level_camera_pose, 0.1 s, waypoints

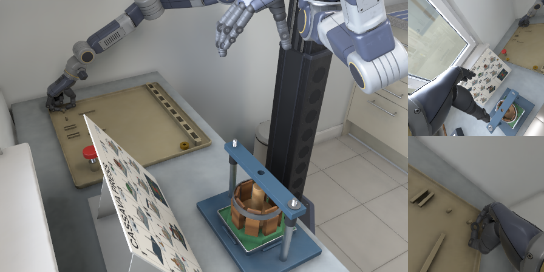R -533 724 1161, -3 100 -1, -91 -3 -41, 10, tips 17 29 107, 18 63 108, 6 43 68, -10 40 61, -21 39 55. L 90 253 629, 0 100 0, 100 0 7, 96, tips 15 12 123, 21 -106 124, 4 -106 125, -13 -107 122, -28 -104 102. Base. Camera 725, 0 59 81, 100 1 0
R367681540497600499409497459010t500500500i500500500m500500500r500500500l500500500 L522563407500600500600500507096t500500500i500500500m500500500r500500500l500500500 B500500500

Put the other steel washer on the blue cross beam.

R367677540498600500409498458000t500503498i501494497m500500497r500501497l500501498 L522563407499600500600501507096 B500501500
